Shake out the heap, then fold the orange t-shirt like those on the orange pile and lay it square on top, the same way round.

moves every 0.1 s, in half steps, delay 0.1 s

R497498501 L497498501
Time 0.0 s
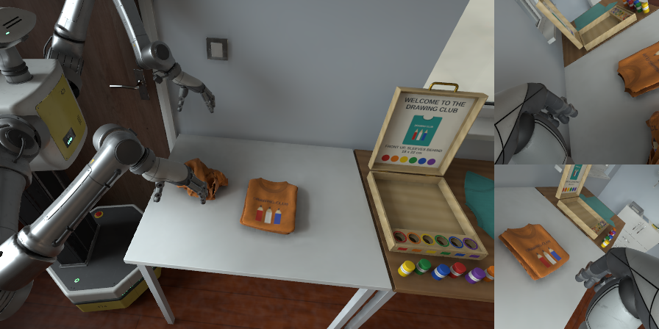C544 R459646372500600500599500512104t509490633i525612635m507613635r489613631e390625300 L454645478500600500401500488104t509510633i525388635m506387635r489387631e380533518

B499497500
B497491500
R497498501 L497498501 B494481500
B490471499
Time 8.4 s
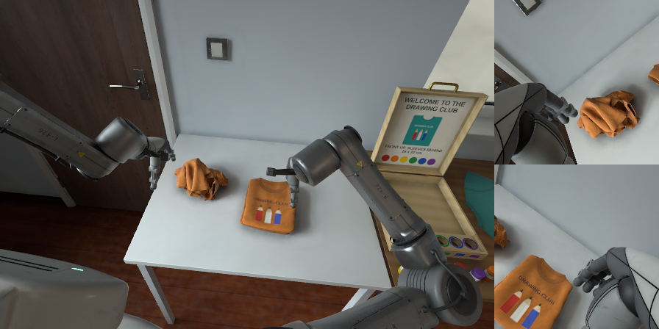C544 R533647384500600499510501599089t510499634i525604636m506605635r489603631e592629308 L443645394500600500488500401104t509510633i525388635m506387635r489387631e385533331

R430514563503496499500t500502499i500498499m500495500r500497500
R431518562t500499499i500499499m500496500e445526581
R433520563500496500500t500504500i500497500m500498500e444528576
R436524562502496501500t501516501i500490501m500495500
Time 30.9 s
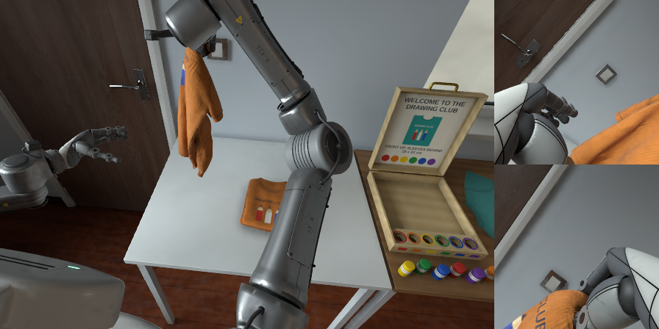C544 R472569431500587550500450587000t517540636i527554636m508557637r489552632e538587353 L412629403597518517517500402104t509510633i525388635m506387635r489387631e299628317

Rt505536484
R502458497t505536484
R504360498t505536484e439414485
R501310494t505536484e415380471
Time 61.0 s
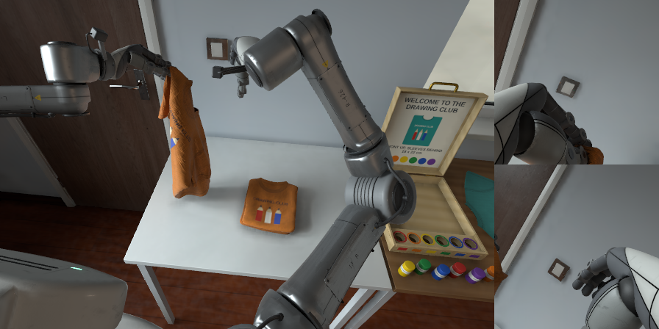C544 R497577410480586547493451587075t511506634i524596635m506596635r489597632e571603336 L452581422584551517515508401000t517459635i525448635m509448636r489448632e336568345

R528516488492502530500 L508488495514504524500t505464483
R526520487492502530500 L508488495514502524500t505464483
R523524488492502530500 L505488499514502524500t505464483
R522528490492502530500 L505490499514504524500t505464483
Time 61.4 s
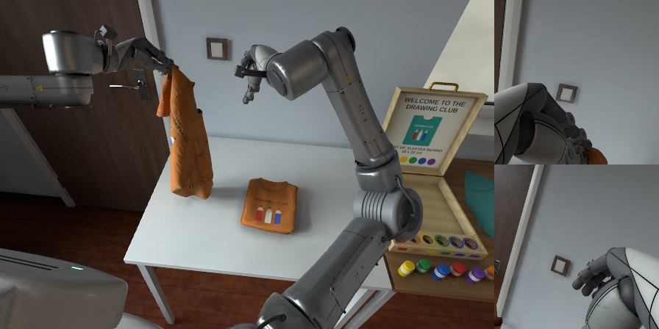C544 R502581407462582542504456590075t511506634i524596635m506596635r489597632e576612332 L453579422574564521510520402000t517459635i525448635m509448636r489448632e340562344

R519532491492502530500 L505490499514504524500t505464483
R518536490492502530500 L506490497513504526500t505464483
R518540490492504530500 L506490497513504526500t505464483
R518544490492504530500e513570478 L505490496514502524500t505464483e525476496
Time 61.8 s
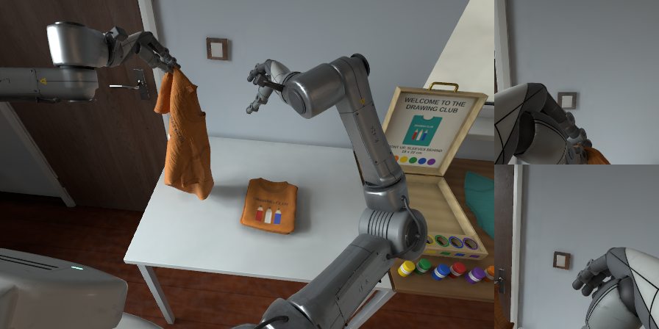C544 R506588406445574539515463592075t511506634i524596635m506596635r489597632e581623327 L454578422563574525503530405000t517459635i525448635m509448636r489448632e344558343

R515548490492502530500 L506494494514502524500t505464483
R511554493492502530500 L505492496514504524500t505464483
R511558493492502530500 L506494497514504524500t505464483
R510562492493502531500 L506494497514504524500t505464483
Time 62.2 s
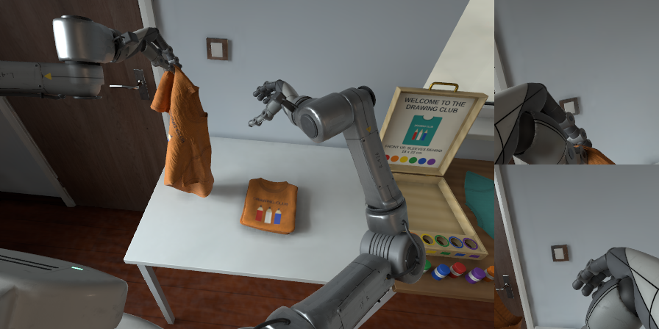C544 R509596404433564536523472593075t511506634i524596635m506596635r489597632e583634323 L455577422551580530495538407000t517459635i525448635m509448636r489448632e347555342

R510564492493502531500 L505494496514504524500t505464483
R509570493492502530500 L505492496514504524500t505464483
R506574494492502530500e488588465 L505494496514504524500t505464483
R503578495492502530500e482594464 L505496496514504524500t505464483
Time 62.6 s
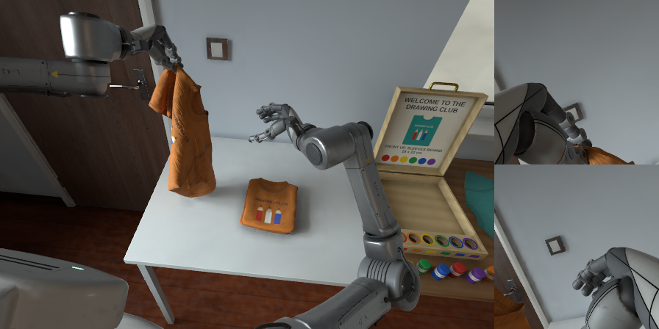C544 R511610403421550535530482594075t511506634i524596635m506596635r489597632e584650315 L456577422538585537486545412000t517459635i525448635m509447636r489448632e351551342

R503582495493502528500e478592459 L505496496514502524500t505464483e526482495
R502578497494502526500e476584458 L503496495512502523500t505464483
R500570496493502524500e474574461 L503496495509502519500t505464483
R498554496494500518500 L500498496507502516500t505464483
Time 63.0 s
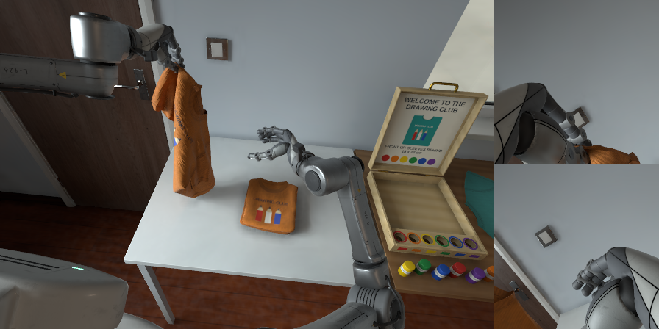C544 R512626403412534534534494594075t511506634i524596635m506596635r489597632e580669306 L457576422524587544475549417000t517459635i525448635m509447636r489448632e356548340

R497540498497500512500 L499500497506502510500t505464483
R497522498499500506500 Lt505464483
Lt505464483
Lt505464483
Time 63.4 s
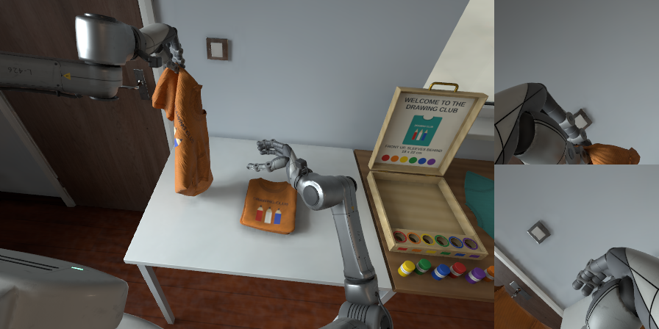C544 R511635402409526533534500594075t511506634i524596635m506596635r489597632e576678301 L457576422517586547470550419000t517459635i525448635m509447636r489448632e358547340

Lt505464483
Lt505464483
Lt505464483
L497498498t505464483
